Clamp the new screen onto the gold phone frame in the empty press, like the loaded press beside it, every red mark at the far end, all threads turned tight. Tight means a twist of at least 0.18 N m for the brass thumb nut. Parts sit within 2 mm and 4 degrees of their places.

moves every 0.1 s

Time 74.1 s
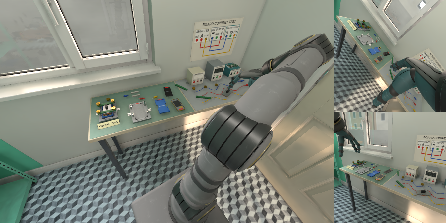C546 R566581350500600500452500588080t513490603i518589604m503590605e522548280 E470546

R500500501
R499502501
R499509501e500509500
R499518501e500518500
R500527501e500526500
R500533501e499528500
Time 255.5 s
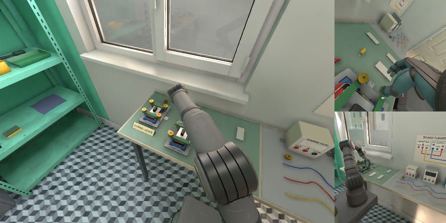C546 R532625337500600500589500453037t512514604i518565605m504565605e519563272 E526545

R577502485500505500500
R577504486500505500500
R578505486500505500500
R577507486500504500500
R577508486500504499500
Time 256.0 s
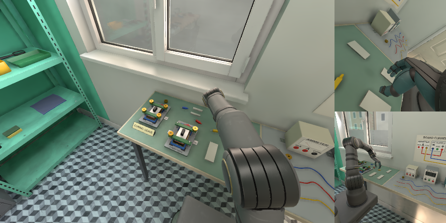C546 R564627331499600500585501447037t512514604i518565605m504565605e530557268 E526545

R577508486500504499500
R577508486500505499500
R577508486500505500500
R577508486500505500500e516508515
R577508486500504500500
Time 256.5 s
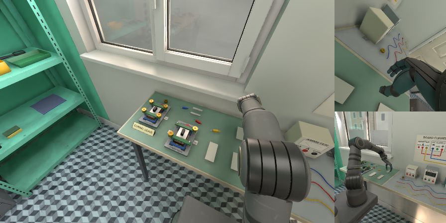C546 R595630325499600500581500442037t512514604i518565605m504565605e537558271 E526545

R577508486500504499500
R577507486500504499500
R576508486501504499500
R568507487501504500500
R555506490501503500500
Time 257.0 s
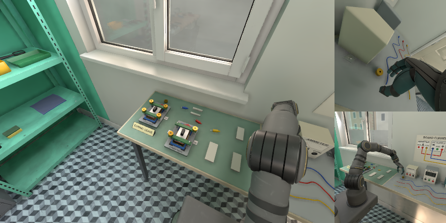C546 R626633318499600500578500437037t512514604i518565605m504565605e548564280 E526545

R537504493
R520502496500501499500
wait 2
R501500500
hold
R500502500
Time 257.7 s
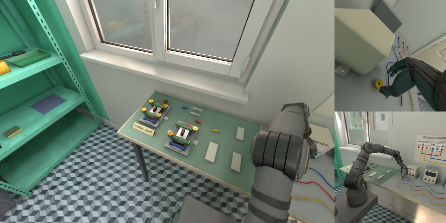C546 R633634317500600500577500436037t512514604i518565605m504565605e553567282 E526545

R500511500
R499522500
R499528500
R500526500
R500517500
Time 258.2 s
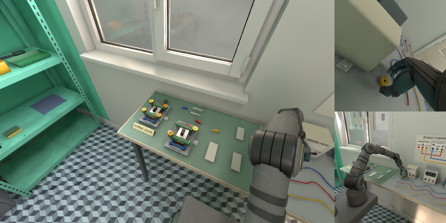C546 R632642317500600500577500436037t512514604i518565605m504565605e554569284 E526545

R500509500
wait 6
R500500500
hold
hold
Rt501506500i500496500m500495500
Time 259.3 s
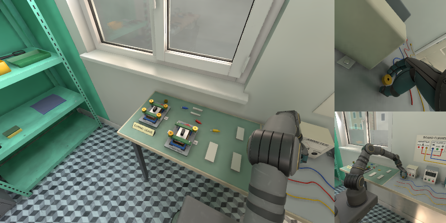C546 R632644317500600500577500436037t512514604i518565605m504565605e554570285 E526545

hold
Ri500496500m500495500
Rt500504500i500496500m500495500
Rt500504500i500496500m500495500
Rm500495500
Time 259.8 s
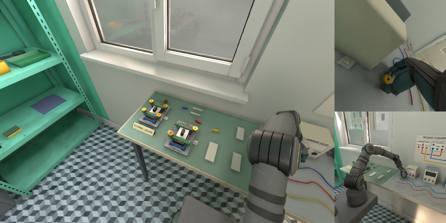C546 R632644317500600500577500436024t513521604i518559605m504557606e554570285 E526545

Rt500504500i500496501m500494500
Rt500499500m500499500
Ri500495500
Rt500504499i500498499m500497499
Rt501510498i500497499m500496499
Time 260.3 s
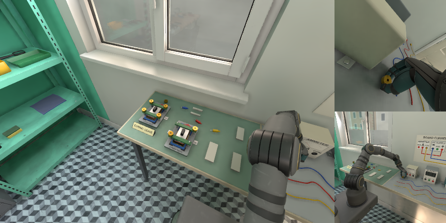C546 R632644317500600500577500436021t513520605i518555606m504555606e554570285 E526545

hold
R500495500t500510498i500496499
R500486500m500496499
R501471500m500496498
R501456500
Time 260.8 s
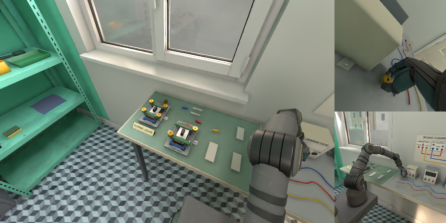C546 R632641317500600500577500436019t513523605i518555606m503554606e553569284 E526545

R501449499
R500450499
R500463499t501510497i499495498m500495498
R500478500t501511497i499494498
Rt501513496i499493498
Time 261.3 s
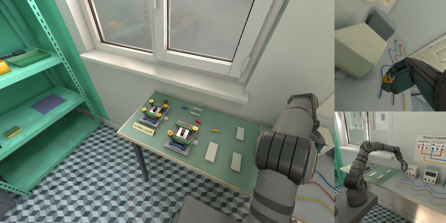C546 R632623317500600500577500436019t513523604i518555605m503554605e553564279 E526545

Rm501495498
Rt500512497
hold
hold
B500504500
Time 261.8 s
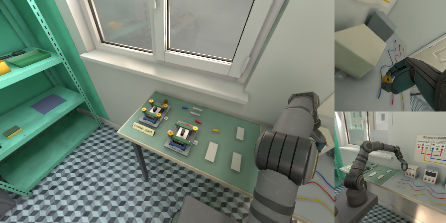C546 R632623317500600500577500436019t513523604i517555605m503554605e553564279 E526545

B499511500
B499520500
B498528500
B497536500
B497544500
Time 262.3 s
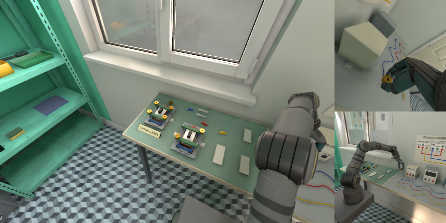C546 R632623317500600500577500436019t513523604i517555605m503554605e552565279 E526545

Rt500508498i500495499m500496499 B497551500
B496556500
B496561500
Rt499508498 B495566500
B495570500
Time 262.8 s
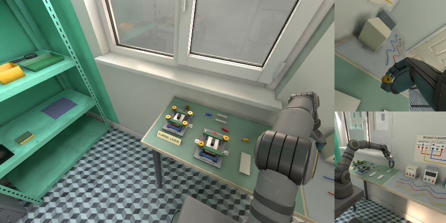C546 R632623317500600500577500436019t513523604i518556605m503554606e553565279 E526545

B495573500
B495575500
B495576500
B495575500
B495574500
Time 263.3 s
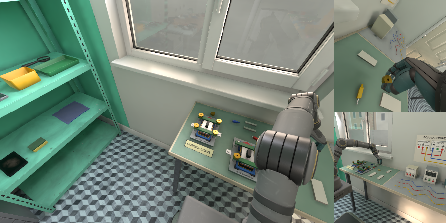C546 R632623317500600500577500436019t512523604i518555605m503554606e553564279 E526545

B495571500
B495568500
B496565500
R501500499 B496560500
B497554500
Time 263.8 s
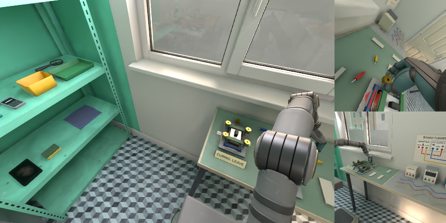C546 R632623317500600500577500436019t512523604i518555605m503554606e553564279 E526545

B497548500
B497541500
B497533500
B498525500
B499517500
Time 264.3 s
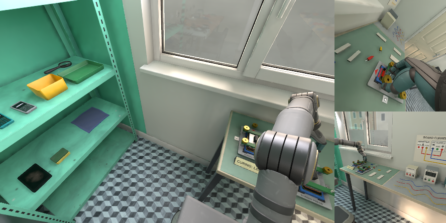C546 R632623317500600500577500436019t512523604i518555605m503554606e553564279 E526545

Rt501508498 B500509500
hold
hold
hold
hold
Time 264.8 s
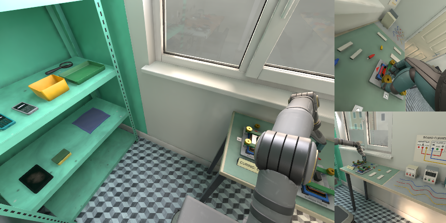C546 R632623317500600500577500436019t513523604i518555605m503554606e553564279 E526545

R500500499500492500500
R500500498500483500500
R500500496500468500500
R499500495500457500500
R499500494500449500500
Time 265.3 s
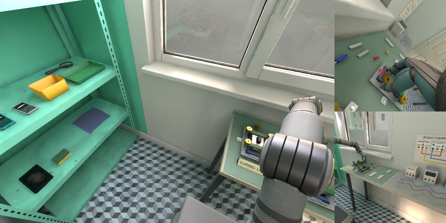C546 R632623316500600500592500461019t513523604i518555605m503554606e551559272 E526545

R499500495500445500500t501510498m501495498
R499500494500444500500t501511497i499494498m501494498
R499500494501443500500t501512497i499493498
R499500494501445500500
R500499494501446500500i500493498
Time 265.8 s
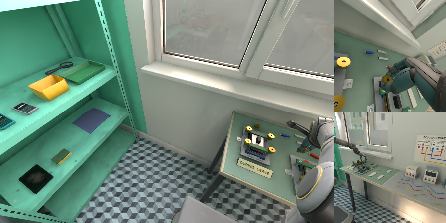C546 R631624314499600500592501538019t513523604i517555605m504554606e552551254 E526545

R501499495500448499500t500512497e517498479
R502499495500448499500
R501499495501447499500
R500500496502445500500
R500500496502443501500
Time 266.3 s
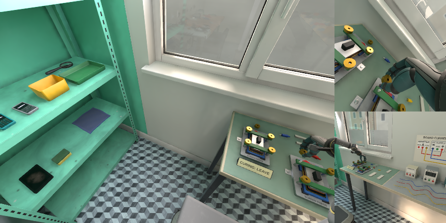C546 R631624311500600499542501591019t513523604i518555605m504554606e560551249 E526545

R500501496502442501500
R500501496501442501500
R500502495501442500500
R499503495500442500500
R500504494500443500500
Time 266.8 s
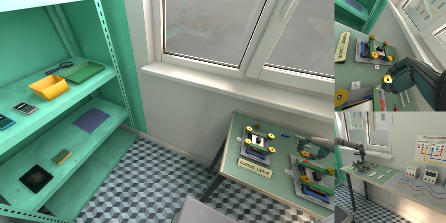C546 R631624310501600500462500592019t513523604i518555605m504554606e576559253 E526545

R499505494500444500500
R499506494500445501500
R499508495500452501500
R499511496500463501500
R500511497500477500500
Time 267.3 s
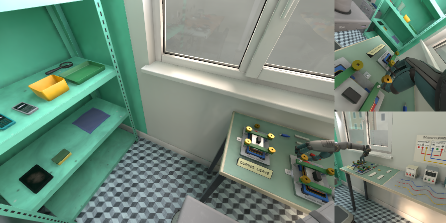C546 R630627307500600500410500543019t513523604i518555605m504554606e588573259 E526545

Rt500508498i499496499m500495498
hold
R500500500499499500500
Rt500509498i500496499m500496498
hold
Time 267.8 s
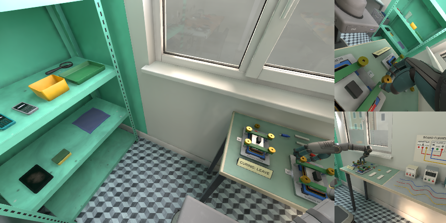C546 R630629307500600500406500533019t513522605i517555605m504554605e590575261 E526545

R500500500500500500500
R501499500
R505499500
R508499500
R508500500
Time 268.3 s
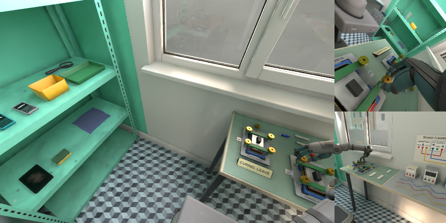C546 R631629307500600500406500533019t513523605i518555605m504554605e591577261 E526545

hold
hold
hold
hold
R500501500
R500503500
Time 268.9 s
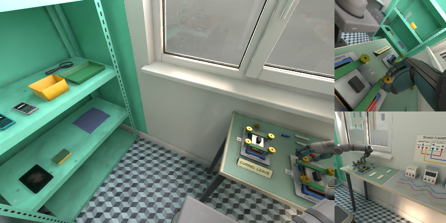C546 R633630307500600500406500533019t513523605i518555605m503554605e591578262 E526545

R500504500
R500504500
R500504500
R500505500
hold
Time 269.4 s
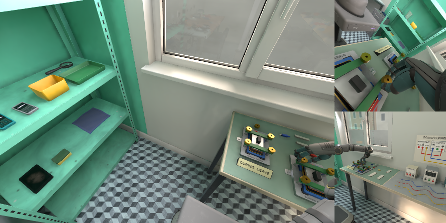C546 R633632307500600500406500533019t513523605i518555605m504554605e592578262 E526545

hold
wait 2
R500501500
R500502500t499510498i500495499
R500503500
R500504501500501500500
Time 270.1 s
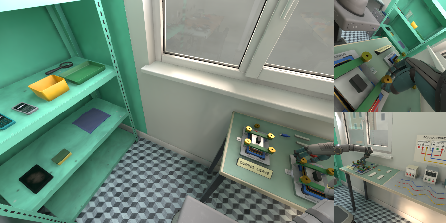C546 R633633307500600500406500533019t513523605i518555605m503554605e592578262 E526545

R500503501500508500500
R499501501500517500500
R499501501500531500500t501512496i499494498m500495498
R499501501500544500500t501514496i499493498
R500500501500557500500
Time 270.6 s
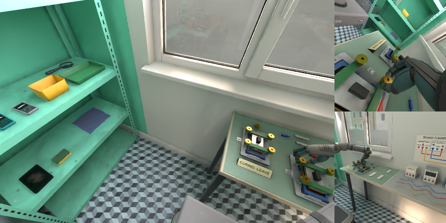C546 R633633307500600500419500559019t512522604i518554605m503553605e588572258 E526545

R500500501500567500500
R500500501500573500500
R500501501501576500500
R500501501500576500500
R500501500500574500500
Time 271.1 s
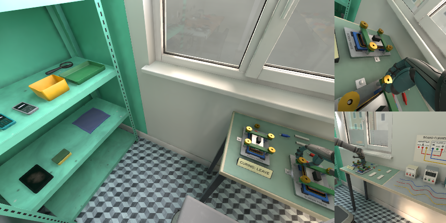C546 R633633307500600500507500600019t512522604i518554605m503553605e570555250 E526545

R500501500500565500500
R500501500500555499500t503514496
R500501500500547499500
R500501501500543499500e479498513
R500501501500542500500
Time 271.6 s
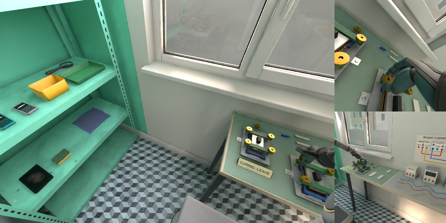C546 R633633307499600500577500563018t512524604i518556605m503555605e556550250 E526545

R500501501500541500500
R501501501499542500500
R501501501499551499500i499491497m501492498
R501501501498562499500
R501500500498571499500
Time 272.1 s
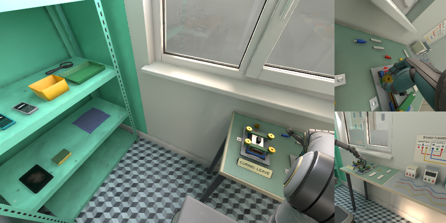C546 R633633307498600502600502501018t513524604i518556605m503555605e550553262 E526545

R501500500498575499500
R501500500498576499500
R500500501498576500500
R500501501499576501500
R499501501499574501500
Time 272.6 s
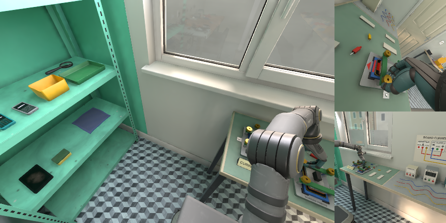C546 R633633307501600501548501412019t513523604i517555605m504554605e554570285 E526545

R499501501499556501500
R499501501499532501500
hold
hold
hold
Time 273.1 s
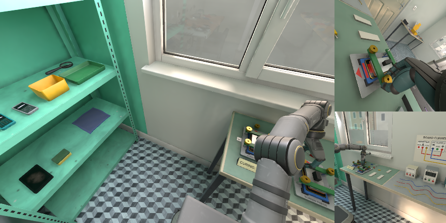C546 R633633307501600500500500400018t513523604i517555605m504554605e566581289 E526545

R499500500500497501500t501511497i500493498m500495498
R499500500500492500500t500505499i500497499m500498499
R499499500499481500500t500499500i500501500m500501500
R499499501499468500500
R499499501499453500500t499498500i500502500m500502500
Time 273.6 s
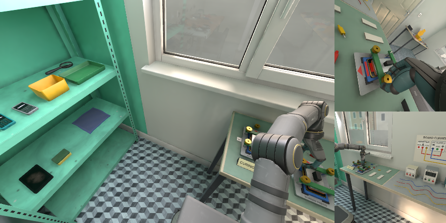C546 R633633307500600500517500401021t514522604i518557605m503555605e561578288 E526545

R500500500500440500500t499498500i500502500m500503500
R500500500500432500500t499496500i500503500m500504500
R500500500500429500500t500497500i500503500
R499500501500429499500t500498500i500502500m500504500
R499500501500429499500t500499500
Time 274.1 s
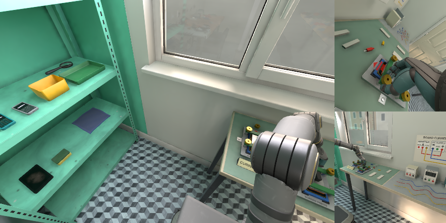C546 R633633307499600500589501454029t513518604i518561605m503559606e548560274 E526545

R499501501500432499500
R499501500500435500500
R500500500501441500500
R501498500501449499500
R502497500501455499500
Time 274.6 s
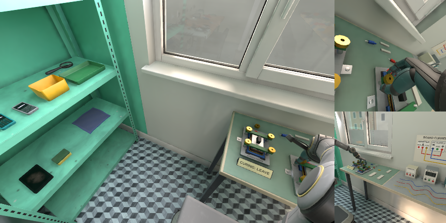C546 R632634307499600500591501541030t513518604i518561605m503561605e553551254 E526545

R502498500500457499500
R502499500500454500500e524502484
R502499501501450500500
R502499501502444500500
R501498501502437500500
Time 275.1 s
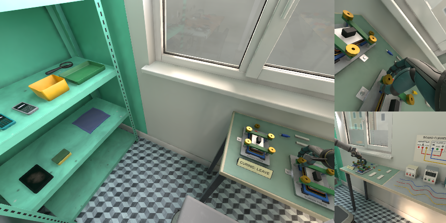C546 R632634307500600499546501589030t513518604i518561605m503561605e562552248 E526545

R501499501502431500500
R501500500501429500500
R501500500501428500500
R501501499500428500500
R501501499500428500500
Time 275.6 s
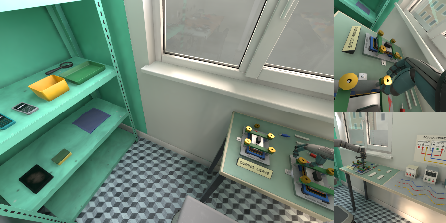C546 R632633308501600500451500587030t513518604i518561605m503561605e582563252 E526545

R501501499499429500500
R500500499499444501500
R500500499499466501500
hold
R500499499500496500500
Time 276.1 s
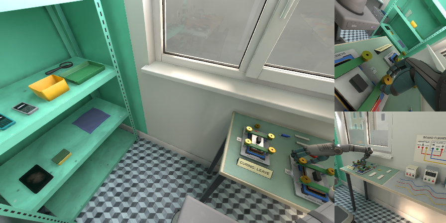C546 R633634307500600500406500534030t513518604i518561605m503561605e593578260 E526545

R500499500
hold
Rt499503500i500498500m500496500
R500499500500501500500t499505500i500496500m500495500
Rm500495500
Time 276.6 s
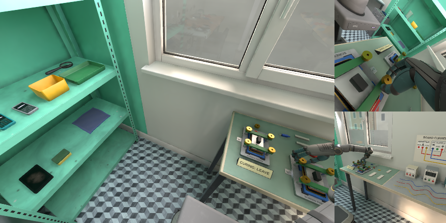C546 R633633307500600500406500534025t513520604i518558605m503558606e593578260 E526545

R500499500500502500500t500504500i500496500m500494500
R500499500500504500500t500499500i500496500m500494500
R500500501500511500500i500496500m500494500
R500500500500520500500t500501499i500500501m500499499
R500500500500533500500t501510498i500498499m500498498
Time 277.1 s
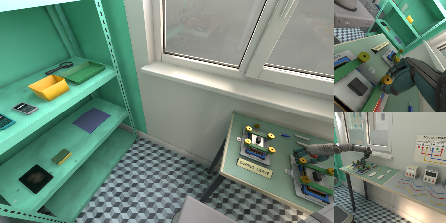C546 R633633307500600500412500547022t512520604i518556606m503553606e592576258 E526545

R500499500500545500500t502517496i500493498m500497498
R500499500500558500500t502519495i499489496m500494498
R499499500500567500500
R499499501500573500500t502515496i499491497
R499499500500575500500t502517495
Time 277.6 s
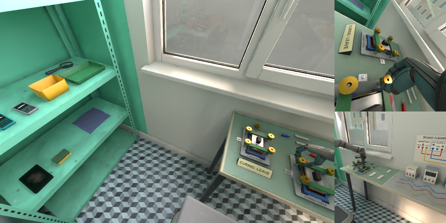C546 R633633307500600499479501598018t512522604i518554605m503552605e578560250 E526545

R500499500500576500500t503518495i500490497m501494498
R499500500501573500500
R499500500501563500500
R499500500501552499500
R499500501500544500500
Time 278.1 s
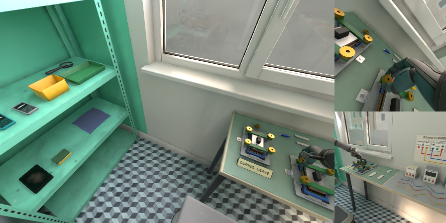C546 R633634307500600500566500575018t512524604i519555605m503554606e560551248 E526545

R499500501500541500500
R499500501500541500500
R499500501499541500500
R499500501499542499500t504515495i498488496m500491496
R500500501498551499500e488509533
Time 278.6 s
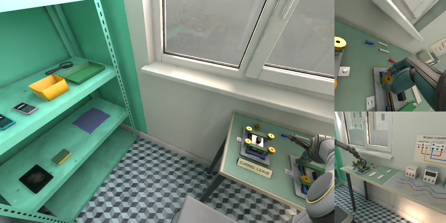C546 R632634307499600501597501525018t512525604i518556605m503554606e554551253 E526545

R500500501498561499500
R501499501498570499500
R500499501498574499500
R500499501498576499500t501516495m501493498
R500499501498576500500
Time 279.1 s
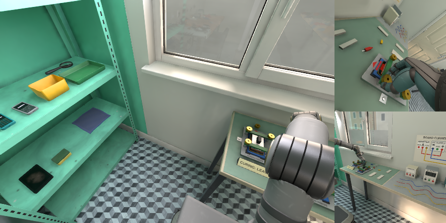C546 R633633307500600501573501432018t514523604i517555605m503553605e553560273 E526545

R500499501499576500500
R499500501499573500500
R499500500499555500500
R499500500499532501500
hold
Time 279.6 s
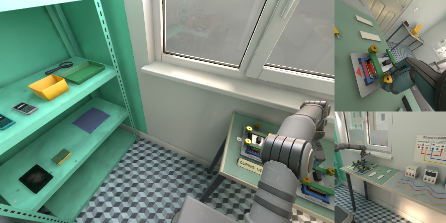C546 R633633307501600500501500400018t514523604i517555605m503553605e567578286 E526545

Rt500512497i500491498m501495498
hold
Rt499511497m500496498
R500500500500499500500t499507498i499495498m500498499
R500499501500496500500t500501500i500499500m500499500
R500499501500489500500t500499500i500501500m500501500
